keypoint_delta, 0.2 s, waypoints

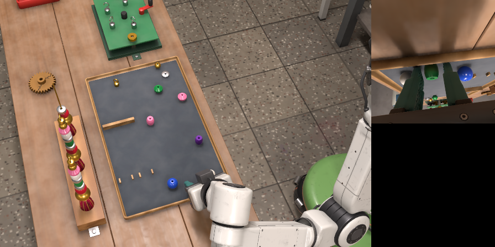R 25 1072 558, -28 76 58, -90 0 -43, 32. Base. Camera 1095, 0 83 56, 100 0 0

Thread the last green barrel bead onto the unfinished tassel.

R500500500486500493515500507 B500500500
